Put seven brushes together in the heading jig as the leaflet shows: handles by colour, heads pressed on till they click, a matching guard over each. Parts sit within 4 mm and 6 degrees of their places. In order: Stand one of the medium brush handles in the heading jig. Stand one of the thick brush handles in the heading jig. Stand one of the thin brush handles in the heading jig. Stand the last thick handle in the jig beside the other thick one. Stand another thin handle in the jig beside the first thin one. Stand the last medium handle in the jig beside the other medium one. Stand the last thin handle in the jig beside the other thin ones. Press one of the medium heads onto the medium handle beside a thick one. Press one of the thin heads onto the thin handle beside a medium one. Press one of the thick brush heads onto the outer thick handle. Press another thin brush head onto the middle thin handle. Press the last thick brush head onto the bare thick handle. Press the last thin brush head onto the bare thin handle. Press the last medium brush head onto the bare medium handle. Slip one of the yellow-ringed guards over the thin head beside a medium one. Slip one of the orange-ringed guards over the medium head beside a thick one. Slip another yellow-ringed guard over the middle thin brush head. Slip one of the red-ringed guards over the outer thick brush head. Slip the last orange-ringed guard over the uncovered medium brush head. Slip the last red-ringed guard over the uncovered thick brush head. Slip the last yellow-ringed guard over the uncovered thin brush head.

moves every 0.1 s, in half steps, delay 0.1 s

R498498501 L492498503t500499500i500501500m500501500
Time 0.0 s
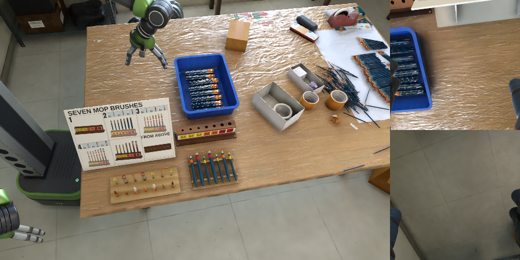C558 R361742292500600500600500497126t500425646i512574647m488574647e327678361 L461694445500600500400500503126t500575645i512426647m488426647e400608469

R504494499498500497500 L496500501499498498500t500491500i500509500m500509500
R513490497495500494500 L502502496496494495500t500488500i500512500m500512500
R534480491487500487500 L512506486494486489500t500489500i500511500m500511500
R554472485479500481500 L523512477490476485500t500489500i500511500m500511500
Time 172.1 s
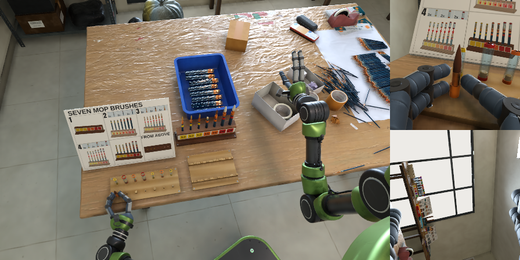C558 R601688440484474595504403474126t500425646i512574647m488574647e621740316 L428781339468500595595500532011t500515645i512487647m488487647e495732253

Lt500501501i500505500m500501500
Lt500501500i500506500
Lt500497499i500501499m500503499
Lt500493497i500502498m500505498
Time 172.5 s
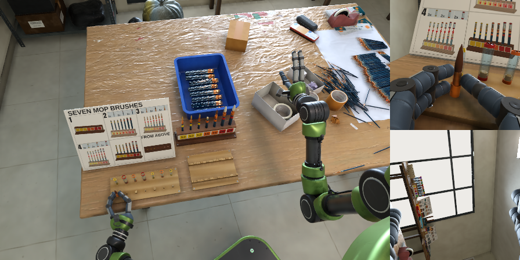C558 R601688440484474595504403474126t500425646i512574647m488574647e621740316 L428781339468500595595500532009t500515646i512491647m488488647e495732253

Lt500489496i500503497m500507497
Li500506497m500508497
hold
L502492499
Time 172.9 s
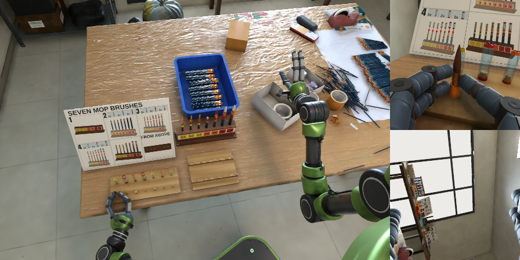C558 R601688440484474595504403474126t500425646i512574647m488574647e621740316 L428781339468500595595500532006t500512645i512490646m488489647e495732253

L502484499
L502466499
L502446499
L503422500
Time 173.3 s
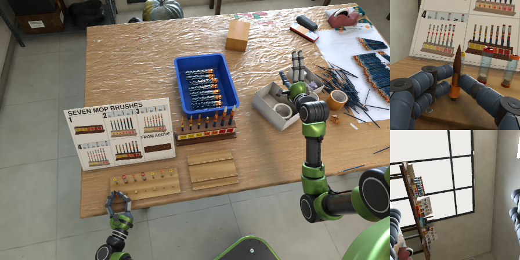C558 R600688440484474595504403474126t500425646i512574647m488574647e621740316 L428778339468500595595500532006t500512645i512490646m488489647e497733252

L511406504
L528406516
L550416531
L577436549503502500500
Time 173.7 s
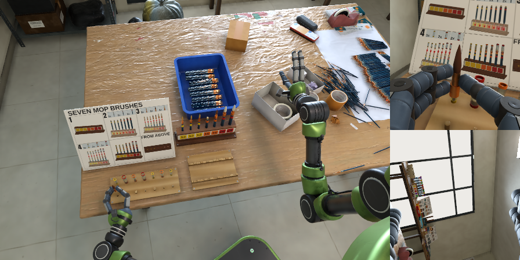C558 R601688440484474595504403474126t500425646i512574647m488574647e621740316 L430765341467501595595500533006t500512645i512490646m488489647e505736249

L598454563
L612464570503504500500
L617470573
L618470575
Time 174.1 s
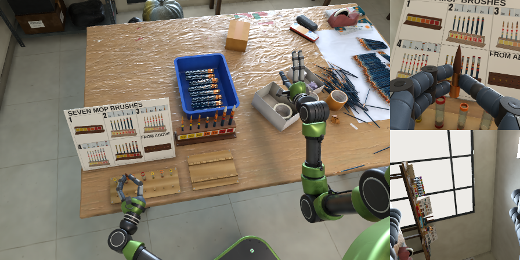C558 R601688440484474595504403474126t500425646i512574647m488574647e621740316 L445757351468500595595500532006t500512645i512490646m488489647e516739247

L618472575500502500500
L619472576500504500500
L618472575
L618472575
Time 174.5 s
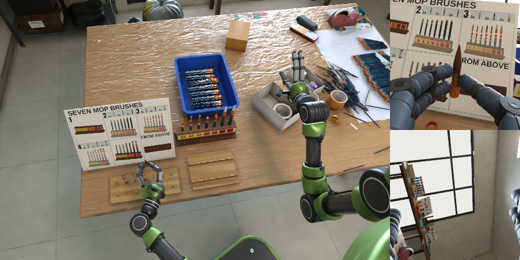C558 R601688440484474595504403474126t500425646i512574647m488574647e621740316 L463753363470500595595500530006t500512645i512490646m488489647e524740245

L618470575
L619470576502504499500
L619472576
L618472575500504500500
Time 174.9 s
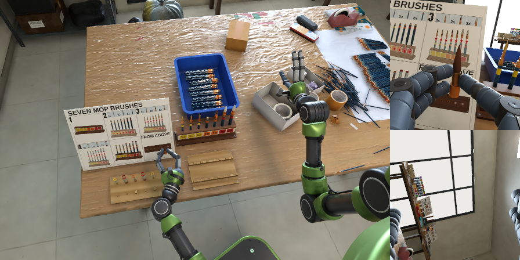C558 R601688440484474595504403474126t500425646i512574647m488574647e621740316 L482748376471500596596500529006t500512645i512490646m488489647e528741245

L618472575501504502500
L618470575
L618470575500504500500
L618470575500504500500m500509497
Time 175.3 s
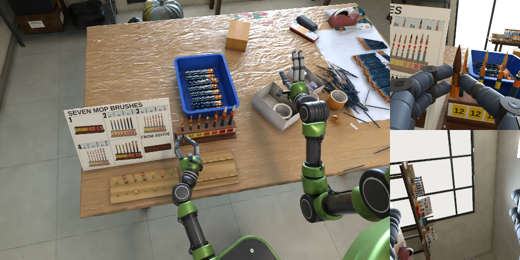C558 R601688440484474595504403474126t500425646i512574647m488574647e621740316 L500744389472500596596500528006t500512645i512490646m488489647e528740248

L615474574
L603476579
L589482580500502500500
L563490580
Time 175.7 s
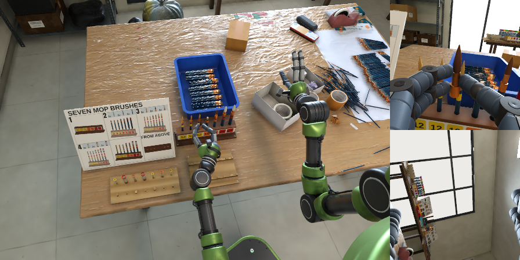C558 R601688440484474595504403474126t500425646i512574647m488574647e621740316 L518740401473500596596500527006t500512645i512490646m488489647e529739256

L540498576500502500500
L520502563
L509502547
L503500526
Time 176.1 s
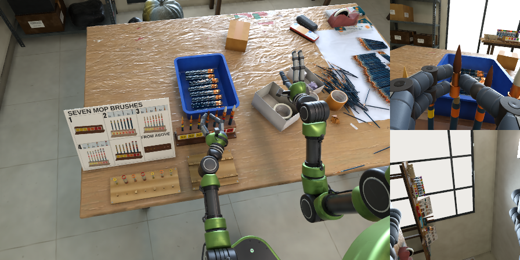C558 R601688440484474595504403474126t500425646i512574647m488574647e621740316 L525740414474500596596500526006t500512645i512490646m488489647e530736268

hold
hold
hold
hold
L500502497
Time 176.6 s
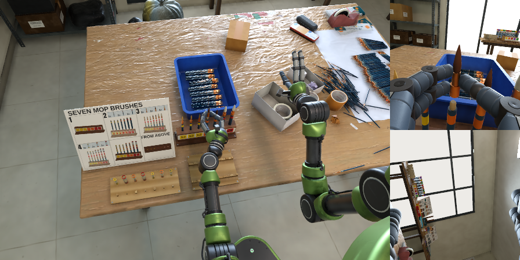C558 R601688440484474595504403474126t500425646i512574647m488574647e621740316 L525740416474500597597500526006t500512645i512490646m488489647e530735271

L500504500497500500500
L500510500
L500512500494500499500
L499514498
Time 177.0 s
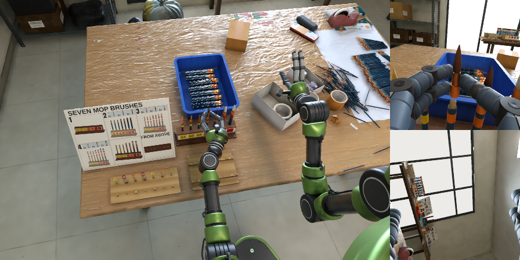C558 R601688440484474595504403474126t500425646i512574647m488574647e621740316 L525741416474501597597500526006t500512645i512490646m488489647e530734272

L499512498
L500510497
L500508497
hold
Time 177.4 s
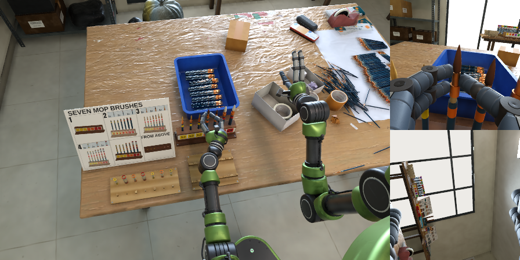C558 R601688440484474595504403474126t500425646i512574647m488574647e621740316 L525744417474503596597500526006t500512645i512490646m488489647e530734272

Lt500493498m500510496
hold
hold
L499502498t500487495i500510497m500513494
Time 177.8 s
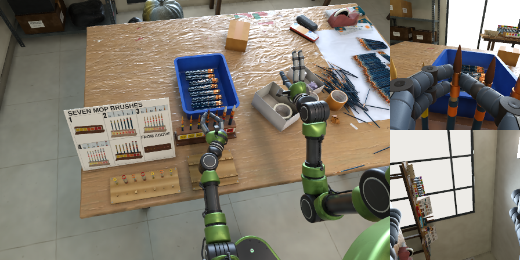C558 R601688440484474595504403474126t500425646i512574647m488574647e621740316 L525744417474503596597500526006t500513645i512490646m488489647e530734272

L499504498t500482492i500513495m500517492
L500510497t500482491i500513494
L499514496i500514494m500517492
L499518496
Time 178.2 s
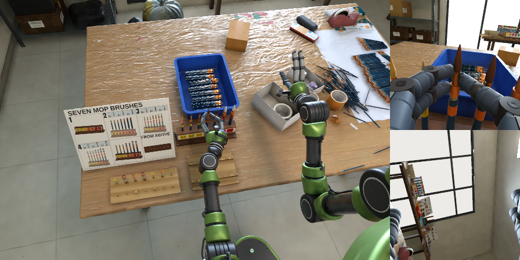C558 R601688440484474595504403474126t500425646i512574647m488574647e621740316 L525744417474502596597500526005t500512645i512491646m488489647e530734272

L499522496t500483492
L499522496
L499522496
hold
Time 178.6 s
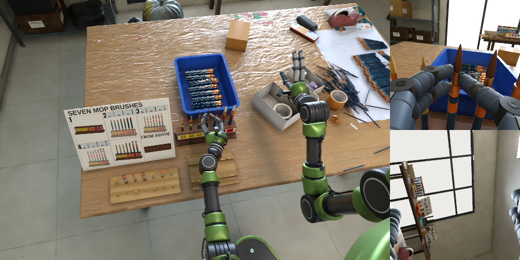C558 R601688440484474595504403474126t500425646i512574647m488574647e621740316 L525746416474502597597500526005t500512645i512491646m488489647e530734273

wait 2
L499512496t500487495i500510496m500514494
L499510496t500496498i500504498m500505498
L500506497t500501500i500499500m500499500
L500504497t500502500i500498500m500498500
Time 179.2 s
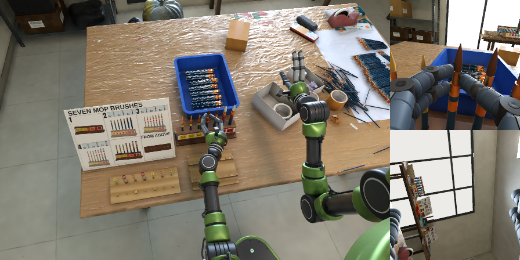C558 R601688440484474595504403474126t500425646i512574647m488574647e621740316 L525746417474502597597500526006t500513645i512491647m488489647e530734273

L500498497t500502500i500497500m500497500
L499492496t500503500i500496500m500496500
L501492489
L502494480i500496500
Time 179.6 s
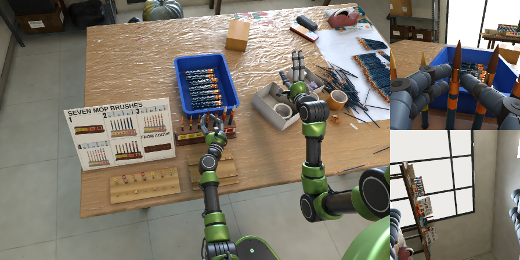C558 R601688440484474595504403474126t500425646i512574647m488574647e621740316 L525747416474503596597500526014t500516646i512487647m488485647e530734272

L502498460
L497502441
L481508421
L463514405501498502500m500500499
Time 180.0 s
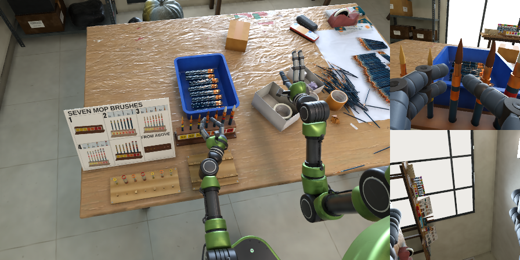C558 R601688440484474595504403474126t500425646i512574647m488574647e621740316 L525747411474503596597500526017t500517646i512484647m488483647e530736268

L441522394
L429528388503496500500
L421532384
L419534385504494499500
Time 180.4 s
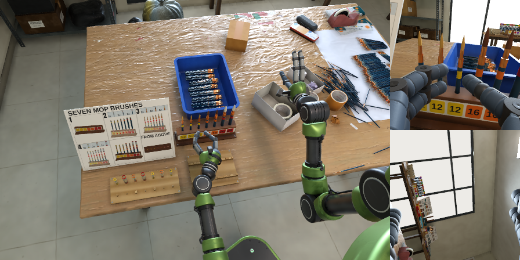C558 R601688440484474595504403474126t500425646i512574647m488574647e621740316 L516751394473503596596501527017t500517646i512483647m488483646e530740253

L418534384
L418536384503494500500
L418534384
L419536385503494500500
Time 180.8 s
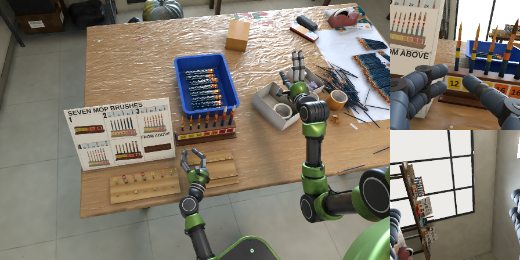C558 R601688440484474595504403474126t500425646i512574647m488574647e621740316 L503757376471501596596500529017t500517646i512483647m488483646e532741239

L423540393
L430548405503494500500
L445562431
L460574460
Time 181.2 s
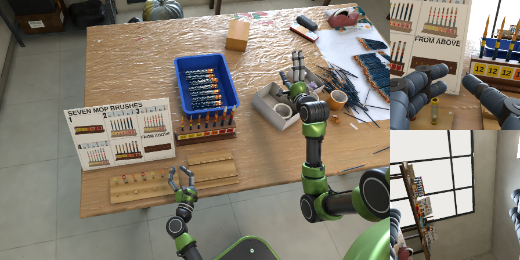C558 R601688440484474595504403474126t500425646i512574647m488574647e621740316 L491763359469500595595500531017t500517646i512483647m488483646e537741230

L473574491
L481566515
L485548530
L489534534
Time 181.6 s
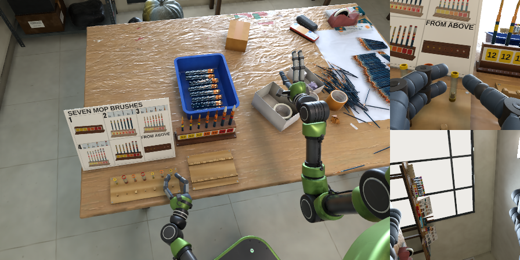C558 R601688440484474595504403474126t500425646i512574647m488574647e621740316 L487775357468500595595500532017t500517646i512483647m488483646e535741234

L489520532
L493510523
L496506514
hold
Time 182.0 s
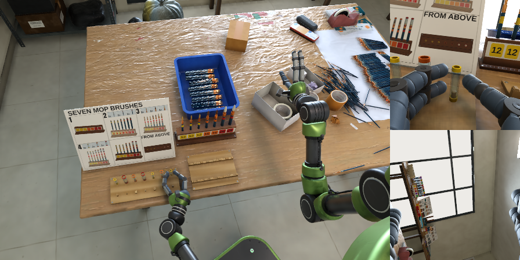C558 R601688440484474595504403474126t500425646i512574647m488574647e621740316 L485778362468500595595500532017t500517646i512483647m488483646e531741239

hold
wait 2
Lt500495500i500505500m500504500
hold
Lt500495500i500505500m500504500
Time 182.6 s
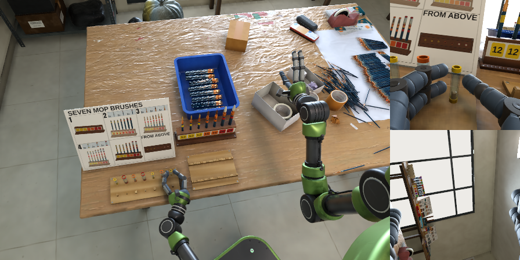C558 R601688440484474595504403474126t500425646i512574647m488574647e621740316 L485778363468500595595500532017t500517646i512483647m488483646e530741240

Lt500495500i500506500m500504500
Lt500500499i500501499m500504500
Lt500498499i500502499m500501500
Lt500494498i500504498m500502499
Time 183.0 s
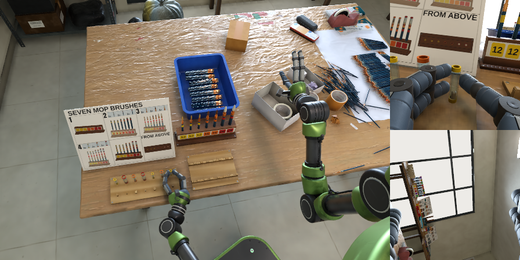C558 R601688440484474595504403474126t500425646i512574647m488574647e621740316 L485778363468500595595500532009t500513646i512488648m488487647e530741240

Lt500492497i500505498m500503498
L502494499
L500488497t500494498i500506498
L500472497t500495498
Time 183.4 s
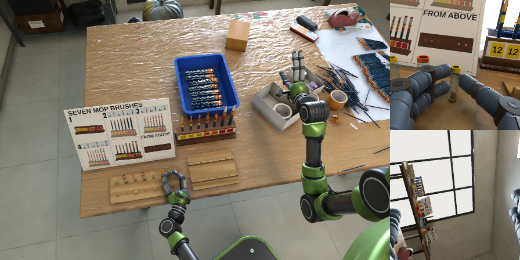C558 R601688440484474595504403474126t500425646i512574647m488574647e621740316 L485778363468500595595500532008t500512645i512488647m488487646e530741240

L500450497
L504428505
L511408514
L528400532500502500500
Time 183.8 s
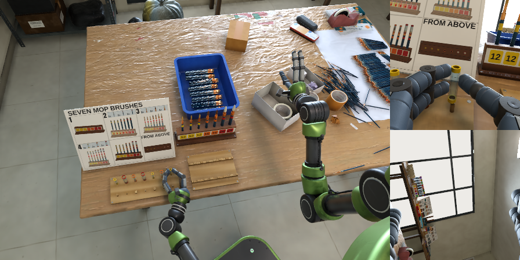C558 R601688440484474595504403474126t500425646i512574647m488574647e621740316 L485772363467500595595500533008t500512645i512488647m488487646e532741238

L544400555
L560402575503504500500
L570406588503506500500
L573408592
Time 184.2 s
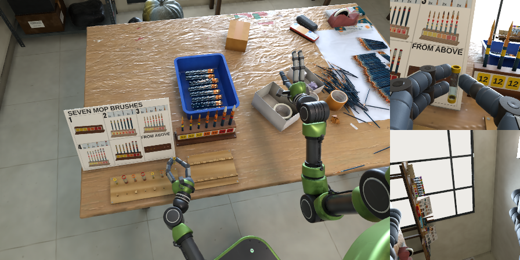C558 R601688440484474595504403474126t500425646i512574647m488574647e621740316 L490757370468500595595500532008t500512645i512488647m488487646e532741238

L575410594500506500500
L575410594500506500500
L576410596500506500500
L573414595500506500500
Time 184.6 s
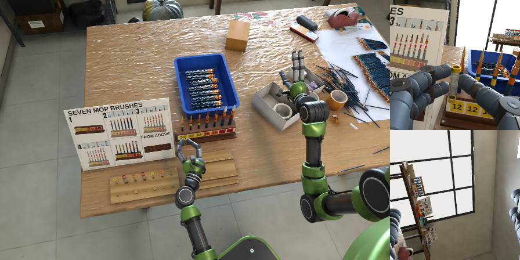C558 R601688440484474595504403474126t500425646i512574647m488574647e621740316 L502743386471500596596500529008t500512645i512488647m488487646e530741246

L566424596
L553442593500504500500
L539466591
L524484578
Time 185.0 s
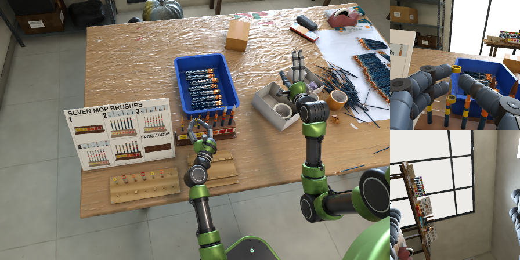C558 R601688440484474595504403474126t500425646i512574647m488574647e621740316 L513731402473500596596500527008t500512645i512488647m488487646e528739259

L513496561
L505500539
hold
hold
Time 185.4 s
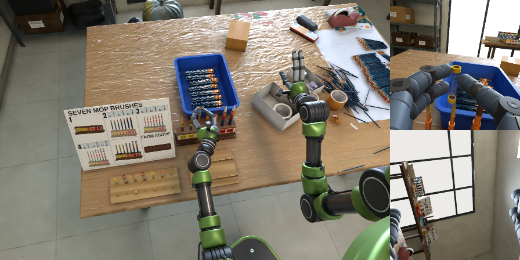C558 R601688440484474595504403474126t500425646i512574647m488574647e621740316 L516729413474500597597500526008t500512645i512488647m488487646e527735269

L500498500
hold
hold
L500502497
L500506497500500497500m500505498
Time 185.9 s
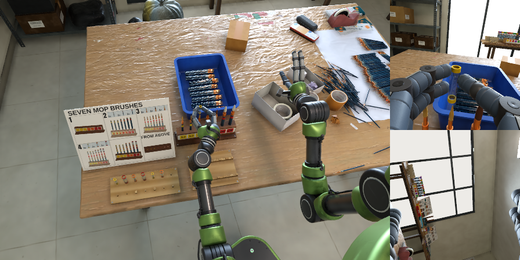C558 R601688440484474595504403474126t500425646i512574647m488574647e621740316 L516729414474500597597500526008t500512645i512488647m488487646e527735271

L502518499499500496500
L500528500
L500538500498500497500
L499544498
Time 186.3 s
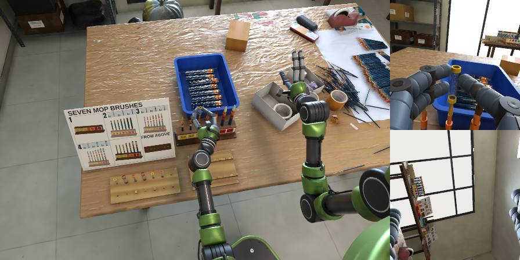C558 R601688440484474595504403474126t500425646i512574647m488574647e621740316 L516732415474501597597498526008t500512645i512488647m488487646e527735271

L498546497
L499542496
L499532496
L500522497
